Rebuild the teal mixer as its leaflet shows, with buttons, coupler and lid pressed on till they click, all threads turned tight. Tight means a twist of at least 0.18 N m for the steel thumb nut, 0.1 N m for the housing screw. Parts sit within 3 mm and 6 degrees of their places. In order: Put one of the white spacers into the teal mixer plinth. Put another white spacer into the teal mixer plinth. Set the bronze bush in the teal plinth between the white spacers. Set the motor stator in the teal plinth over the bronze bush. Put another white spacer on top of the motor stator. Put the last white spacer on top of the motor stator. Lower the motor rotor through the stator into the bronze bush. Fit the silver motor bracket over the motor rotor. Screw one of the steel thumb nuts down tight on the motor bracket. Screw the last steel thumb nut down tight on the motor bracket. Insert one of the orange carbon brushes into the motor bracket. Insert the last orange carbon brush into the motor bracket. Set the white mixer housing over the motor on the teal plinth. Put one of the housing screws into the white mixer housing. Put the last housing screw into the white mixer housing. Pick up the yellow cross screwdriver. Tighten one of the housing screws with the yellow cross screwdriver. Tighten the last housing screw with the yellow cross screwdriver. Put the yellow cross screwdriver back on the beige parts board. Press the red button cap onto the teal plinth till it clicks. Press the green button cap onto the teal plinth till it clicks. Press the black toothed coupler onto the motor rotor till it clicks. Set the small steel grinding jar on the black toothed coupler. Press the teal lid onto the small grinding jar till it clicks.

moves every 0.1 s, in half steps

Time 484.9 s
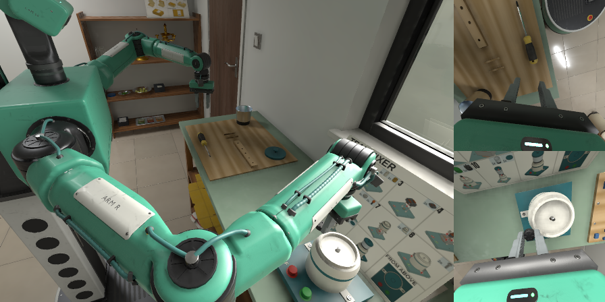C535 R569624338499600500535500406023e495576282 L476618511500600500401500514040e392553552

R546490434e508498511
R529508461e508502511
R510524485
R500518496
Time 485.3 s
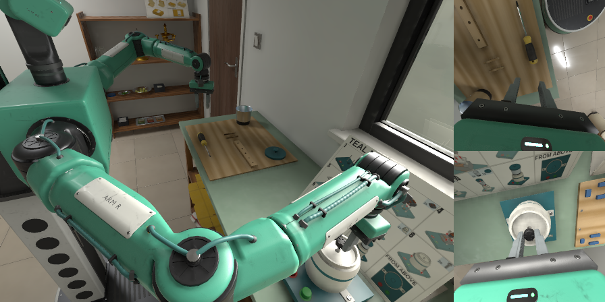C535 R576626328499600500535500406023e495576283 L476618511499600500401499514040e392553552

hold
hold
hold
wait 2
R496496503
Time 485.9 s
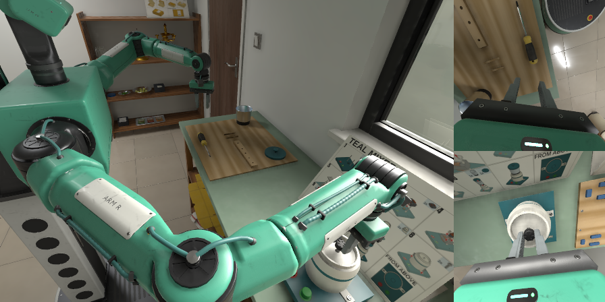C535 R576626328499600500535500406023e495576283 L476618511499600500401499514040e392553552

R496496504
hold
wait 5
R498500499
R501502498
